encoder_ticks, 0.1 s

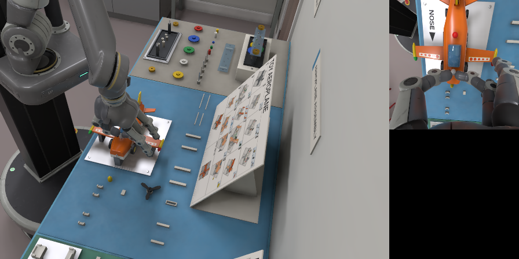R joints -44 17 -52 125 7 62 -68, 446 12 98, -10 11 -99, 88 47 -4, 4, tips 0 -16 159, 30 94 176, 0 11 160, -30 95 177. Torso joints 655. Base. Camera 1006 -385 887, -40 53 -75, 75 66 7
1547,2242,1459,3473,2130,2758,1276,4,0,-16,159,30,94,176,0,11,160,-30,95,177,655,0,0,2048

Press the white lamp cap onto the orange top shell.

1550,2246,1463,3475,2138,2753,1273,0,0,-8,154,30,95,176,0,-1,154,-30,94,177,655,0,0,2048
